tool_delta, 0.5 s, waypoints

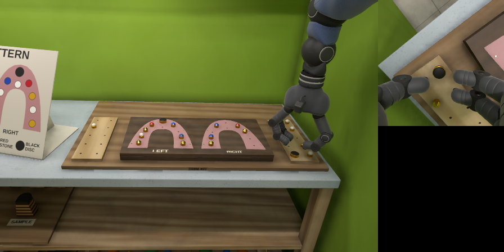R 316 430 719, 0 100 0, -79 0 61, 32, tips 0 -28 159, 15 26 160, -15 26 160. Base. Camera 484, 2 47 88, 100 -4 0

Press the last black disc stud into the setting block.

R499498510500499500499t500500500i500500500m500499500 B500500500
